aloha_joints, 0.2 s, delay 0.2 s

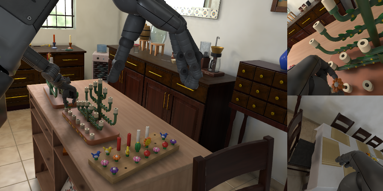R joints 116 54 -63 90 -96 109 -146, 438 -319 535, 0 0 -100, 100 0 0, 96, tips 15 -12 123, 21 106 124, 4 106 125, -13 107 122, -28 104 102. L joints 50 117 -91 111 44 -29 81, 216 644 97, 0 0 -100, -68 -74 0, 16, tips 15 -25 124, 16 -67 125, 7 -45 63, -10 -42 56, -22 -42 51. Torso joints 373. Base. Camera 352 -688 637, 19 92 -34, 98 -17 8
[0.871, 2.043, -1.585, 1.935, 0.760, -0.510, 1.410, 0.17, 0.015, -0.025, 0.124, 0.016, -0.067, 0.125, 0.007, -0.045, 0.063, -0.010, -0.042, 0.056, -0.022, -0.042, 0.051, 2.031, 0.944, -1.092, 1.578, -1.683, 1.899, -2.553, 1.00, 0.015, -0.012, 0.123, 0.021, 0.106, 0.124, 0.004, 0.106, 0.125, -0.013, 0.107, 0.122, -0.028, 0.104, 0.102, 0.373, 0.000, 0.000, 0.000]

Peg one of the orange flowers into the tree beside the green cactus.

[0.877, 2.032, -1.596, 1.925, 0.748, -0.508, 1.419, 0.01, 0.017, -0.036, 0.122, 0.016, -0.057, 0.123, 0.007, -0.044, 0.063, -0.010, -0.043, 0.055, -0.021, -0.041, 0.051, 2.031, 0.944, -1.092, 1.578, -1.683, 1.899, -2.553, 1.00, 0.015, -0.012, 0.123, 0.021, 0.106, 0.124, 0.004, 0.106, 0.125, -0.013, 0.107, 0.122, -0.028, 0.104, 0.102, 0.373, 0.000, 0.000, 0.000]
